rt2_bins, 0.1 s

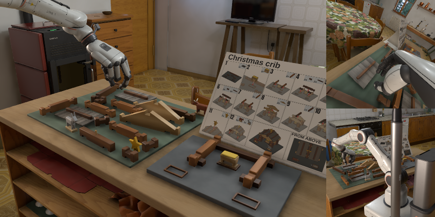R 796 -153 93, 18 -2 -98, -2 -100 1, 29, tips 21 41 177, 34 91 178, 9 92 178, -14 57 94, -31 55 85. Base. Camera -260 -804 502, 85 35 -39, 39 -92 1

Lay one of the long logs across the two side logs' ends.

0 136 144 125 128 129 129 201 128 128 128 128 128 128 128 128 128 128 128 128 128 128 128 128 128 128
